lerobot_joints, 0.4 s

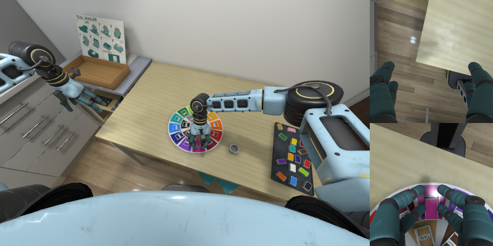R joints 84 18 -113 88 -72 76 148, 351 -53 39, -42 -5 -90, -12 99 0, 18, tips 19 -17 131, 19 17 131, -19 17 131, -19 -17 131. L joints 108 81 -109 98 -88 88 -73, 439 444 195, 0 0 -100, 0 -100 0, 112, tips 19 66 131, 19 -66 131, -19 -66 131, -19 66 131. Torso joints 678. Base. Camera 122 5 610, 52 3 -85, 5 -100 0
{"right_j1.pos": 83.6, "right_j2.pos": 18.0, "right_j3.pos": -113.4, "right_j4.pos": 88.5, "right_j5.pos": -72.5, "right_j6.pos": 76.5, "right_j7.pos": 148.3, "right_grip.pos": 16, "right_thumb_x.pos": 18.6, "right_thumb_y.pos": -17.0, "right_thumb_z.pos": 130.8, "right_index_x.pos": 18.6, "right_index_y.pos": 17.0, "right_index_z.pos": 131.0, "right_middle_x.pos": -18.6, "right_middle_y.pos": 17.4, "right_middle_z.pos": 131.2, "right_ring_x.pos": -18.6, "right_ring_y.pos": -17.3, "right_ring_z.pos": 131.1, "left_j1.pos": 107.9, "left_j2.pos": 81.3, "left_j3.pos": -109.2, "left_j4.pos": 98.4, "left_j5.pos": -87.6, "left_j6.pos": 88.1, "left_j7.pos": -73.3, "left_grip.pos": 100, "left_thumb_x.pos": 18.6, "left_thumb_y.pos": 66.1, "left_thumb_z.pos": 131.0, "left_index_x.pos": 18.6, "left_index_y.pos": -66.1, "left_index_z.pos": 131.0, "left_middle_x.pos": -18.6, "left_middle_y.pos": -66.1, "left_middle_z.pos": 131.0, "left_ring_x.pos": -18.6, "left_ring_y.pos": 66.1, "left_ring_z.pos": 131.0, "t1.pos": 678.2, "forward.pos": 0.0, "left.pos": 0.0, "turn_left.pos": 0.0}

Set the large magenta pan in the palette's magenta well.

{"right_j1.pos": 83.6, "right_j2.pos": 18.0, "right_j3.pos": -113.4, "right_j4.pos": 88.4, "right_j5.pos": -72.5, "right_j6.pos": 76.4, "right_j7.pos": 148.2, "right_grip.pos": 27, "right_thumb_x.pos": 18.6, "right_thumb_y.pos": -24.0, "right_thumb_z.pos": 130.9, "right_index_x.pos": 18.6, "right_index_y.pos": 23.0, "right_index_z.pos": 131.0, "right_middle_x.pos": -18.6, "right_middle_y.pos": 19.8, "right_middle_z.pos": 130.2, "right_ring_x.pos": -18.6, "right_ring_y.pos": -20.7, "right_ring_z.pos": 130.1, "left_j1.pos": 108.0, "left_j2.pos": 81.3, "left_j3.pos": -109.2, "left_j4.pos": 98.5, "left_j5.pos": -87.6, "left_j6.pos": 88.2, "left_j7.pos": -73.3, "left_grip.pos": 100, "left_thumb_x.pos": 18.6, "left_thumb_y.pos": 66.1, "left_thumb_z.pos": 131.0, "left_index_x.pos": 18.6, "left_index_y.pos": -66.1, "left_index_z.pos": 131.0, "left_middle_x.pos": -18.6, "left_middle_y.pos": -66.1, "left_middle_z.pos": 131.0, "left_ring_x.pos": -18.6, "left_ring_y.pos": 66.1, "left_ring_z.pos": 131.0, "t1.pos": 678.1, "forward.pos": 0.1, "left.pos": -0.1, "turn_left.pos": 0.0}
